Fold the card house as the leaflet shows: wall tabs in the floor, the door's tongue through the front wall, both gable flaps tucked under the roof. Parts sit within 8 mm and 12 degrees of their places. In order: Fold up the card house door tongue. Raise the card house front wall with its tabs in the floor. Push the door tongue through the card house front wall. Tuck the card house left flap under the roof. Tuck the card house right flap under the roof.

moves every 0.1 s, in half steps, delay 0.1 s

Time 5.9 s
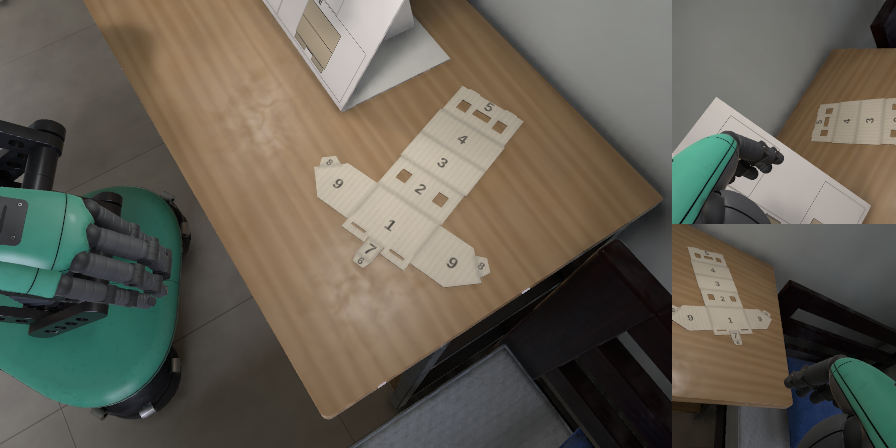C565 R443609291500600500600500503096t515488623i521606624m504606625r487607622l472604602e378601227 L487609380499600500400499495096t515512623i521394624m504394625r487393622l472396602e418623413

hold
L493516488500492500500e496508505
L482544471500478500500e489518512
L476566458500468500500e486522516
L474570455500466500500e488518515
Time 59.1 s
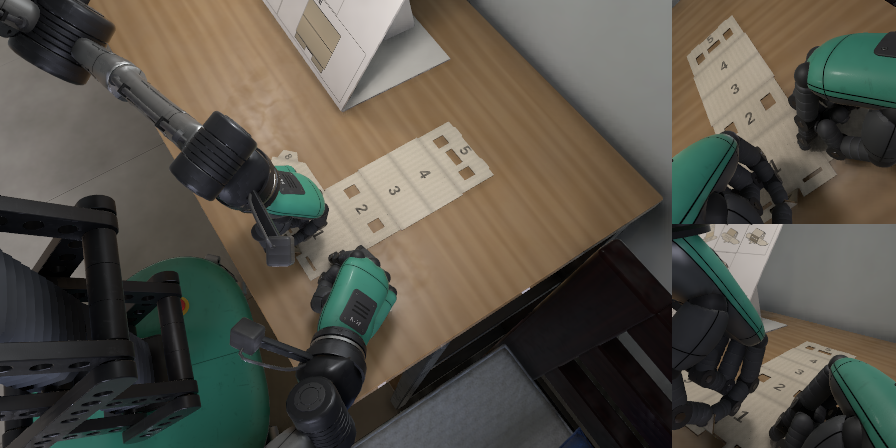C565 R494662311476577559563466570000t521544581i517551625m506543574r490540566l478539560e432619209 L478659316472594482419467451000t517458605i519444607m506455562r490457556l478458551e413624372

hold
L503500501
hold
hold
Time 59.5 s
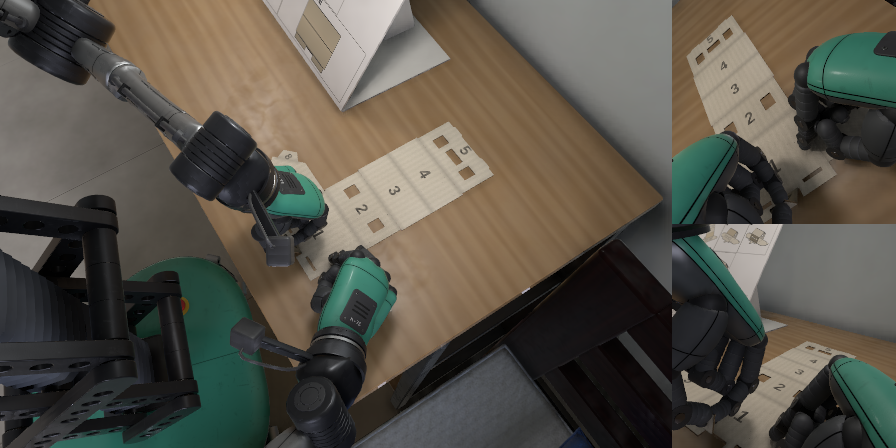C565 R494662311476577559563466570000t521544581i517551625m506543574r490540566l478539560e432619209 L478659316472594482419467451000t517458605i519444607m506455562r490457556l478458551e413624372

hold
hold
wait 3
Lt502496498i501503498
L503502501t500499499i500501499
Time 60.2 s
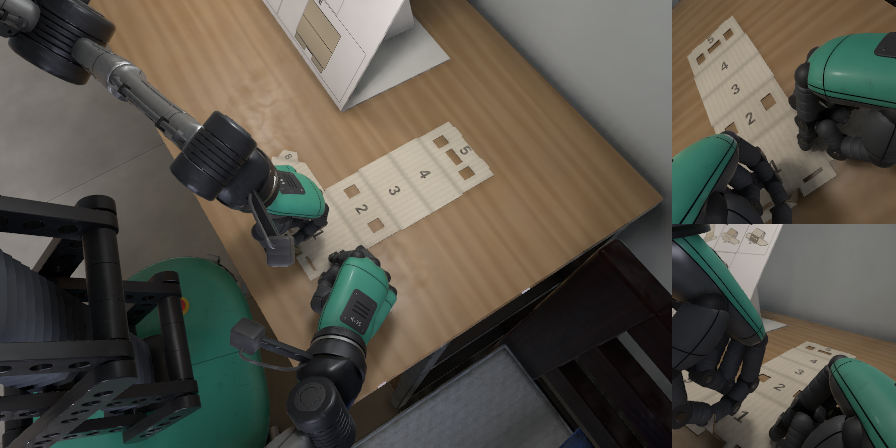C565 R494662310476577559563466570000t521544581i517551625m506543574r490540566l478539560e432619209 L478659317472595482419467451000t518458605i519444607m506455562r490457556l478458551e413624372

L504504502t500501500i500499500
Lt500502500i500499500
Lt500502500i500498500
Lt500502500i500497500
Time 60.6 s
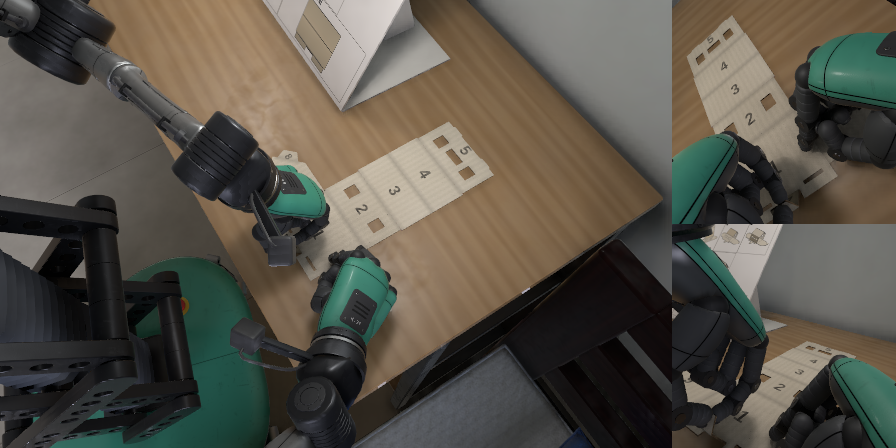C565 R494662311476577559563466570000t521544581i517551625m506543574r490540566l478539560e432619209 L479659317472595482419467451000t517460606i519442608m506455562r490457556l478458551e413624372

Lt500507502i499494500m500501502r500501501l500501501
R496516498 Lt500513500i499490500m500501506r501503503l501503503
Lt499516501i498486500m500500507r500502506l501502505
Lt498515500i498487500m500500506l500501503
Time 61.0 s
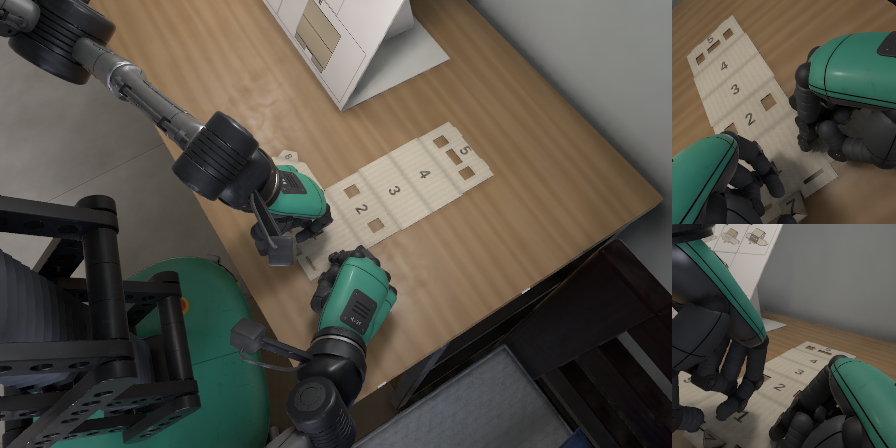C565 R494662310476577560563466570000t521544581i517551625m506543574r490540566l478539560e432619209 L479659317472595482419467451014t517473606i517431608m506456568r490460559l478460554e413624372

Lm500500505r500500503l500499504
Lm500501504r500500502l500500503
Lt500502500r500500502
Lm500500502r500500502
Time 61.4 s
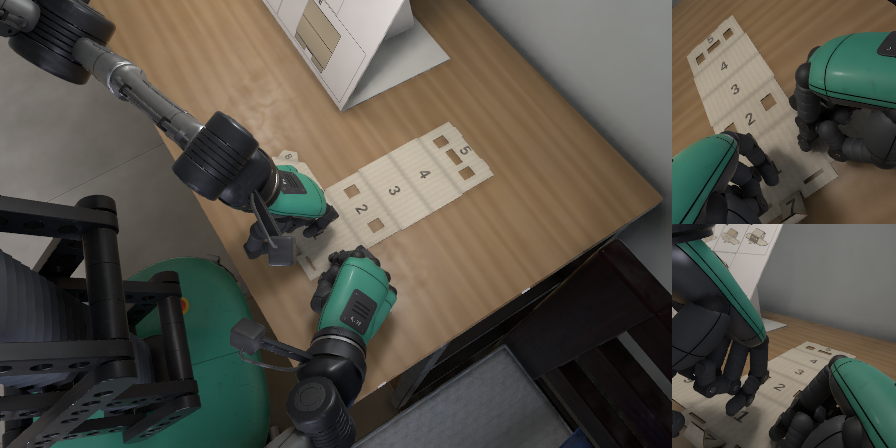C565 R494662310476577560563466570000t521544581i517551625m506543574r490540566l478539560e432619209 L479659317472595482419467451028t516482607i516423608m506457574r490460564l478460558e413624372

Lr500500502l501500501
Lr500500502
hold
Ll500501501
L502498499
L502492499
L501486502
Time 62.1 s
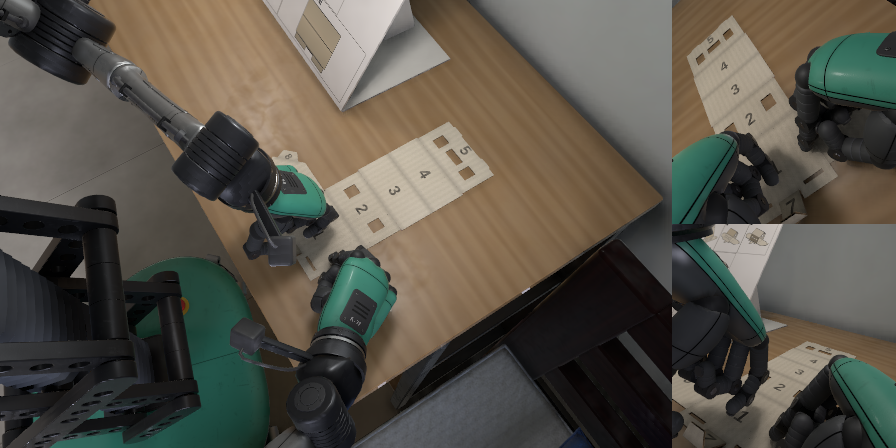C565 R494662310476577560563466570000t521544581i517551625m506543574r490540566l478539560e432619209 L479659317472595482419467451028t516483607i516423608m506456574r490460566l478461560e413624372

R496512498 L501478502e515490509
R496506498 L507470503502500499500e525482517
R497498499 L531454518506498487500e530476521
R500488500 L557442535510498475500e529476524
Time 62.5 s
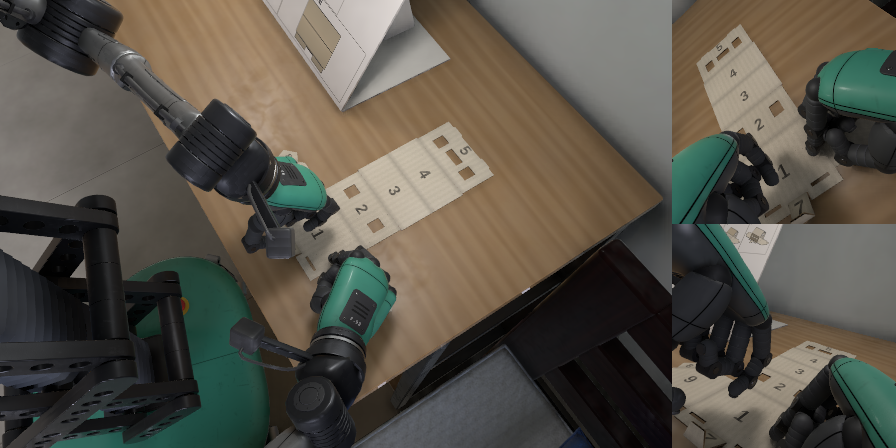C565 R494662310475577559563467570000t521544581i517549625m506543574r490540566l478539560e432618208 L481652318476596484418471450028t516483607i516423608m506456574r490460566l478461560e417621375

R513474506 L573440544511498469500e528474525
R529466512i500501500 L578448548511500472500e527474523
R541466519499500498500i500501500 L587466551507500481500e528474518
R541474524498502497500i500501500 L593484553504500488500e529474512
